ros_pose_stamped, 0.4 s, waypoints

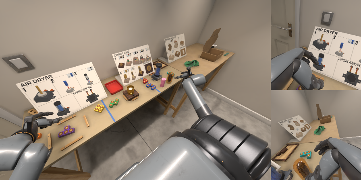R 445 -719 128, 80 3 -60, 3 -100 -2, 74, tips 17 2 124, 28 92 125, 6 93 125, -13 40 66. L 537 177 170, 46 -56 -69, -77 -63 -1, 29, tips 16 -15 123, 26 -77 125, 6 -44 74, -13 -40 66. Base. Head -33 45. Camera 118 -45 594, 59 -39 -71, -55 -84 0
right_pose: {position: {x: 0.4448, y: -0.7192, z: 0.1276}, orientation: {x: -0.896, y: -0.009, z: -0.445, w: 0.013}}
right_gripper: {position: 0.0741}
right_thumb: {thumb_x: 0.0168, thumb_y: 0.0016, thumb_z: 0.1236}
right_index: {index_x: 0.0277, index_y: 0.0918, index_z: 0.1251}
right_middle: {middle_x: 0.0056, middle_y: 0.0927, middle_z: 0.1249}
right_ring: {ring_x: -0.0131, ring_y: 0.0398, ring_z: 0.0664}
left_pose: {position: {x: 0.5369, y: 0.1769, z: 0.1700}, orientation: {x: 0.830, y: -0.394, z: 0.358, w: 0.167}}
left_gripper: {position: 0.0290}
left_thumb: {thumb_x: 0.0163, thumb_y: -0.0150, thumb_z: 0.1234}
left_index: {index_x: 0.0263, index_y: -0.0771, index_z: 0.1248}
left_middle: {middle_x: 0.0056, middle_y: -0.0438, middle_z: 0.0744}
left_ring: {ring_x: -0.0131, ring_y: -0.0404, ring_z: 0.0662}
base: {forward: 0.0000, left: 0.0000, turn_left: 0.000}
head: {pan: -0.581, tilt: 0.783}

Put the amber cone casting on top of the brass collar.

right_pose: {position: {x: 0.4448, y: -0.7192, z: 0.1216}, orientation: {x: -0.895, y: -0.007, z: -0.445, w: 0.012}}
right_thumb: {thumb_x: 0.0168, thumb_y: 0.0009, thumb_z: 0.1236}
right_index: {index_x: 0.0282, index_y: 0.0926, index_z: 0.1251}
right_middle: {middle_x: 0.0056, middle_y: 0.0929, middle_z: 0.1249}
right_ring: {ring_x: -0.0131, ring_y: 0.0398, ring_z: 0.0665}
left_pose: {position: {x: 0.5372, y: 0.1781, z: 0.1694}, orientation: {x: 0.828, y: -0.395, z: 0.361, w: 0.169}}
left_gripper: {position: 0.0286}
left_thumb: {thumb_x: 0.0164, thumb_y: -0.0149, thumb_z: 0.1234}
left_index: {index_x: 0.0260, index_y: -0.0770, index_z: 0.1248}
left_middle: {middle_x: 0.0056, middle_y: -0.0438, middle_z: 0.0739}
left_ring: {ring_x: -0.0133, ring_y: -0.0406, ring_z: 0.0663}
base: {forward: 0.0000, left: 0.0000, turn_left: 0.001}
head: {pan: -0.578, tilt: 0.783}
